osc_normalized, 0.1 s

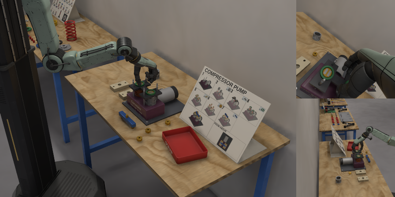R 501 211 183, 0 0 -100, 62 78 0, 44, tips 20 25 149, 30 87 150, 8 87 150, -13 48 79. Base. Camera 1029 -1315 1103, -27 80 -54, 95 31 -1

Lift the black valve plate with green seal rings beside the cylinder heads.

[-0.003, 0.001, -0.076, 0.000, 0.000, 0.000, 0.30, 0.000, 0.017, 0.000, 0.000, -0.018, 0.000, 0.000, -0.020, 0.000, 0.000, 0.000, 0.000, 0.000, 0.000, 0.000]
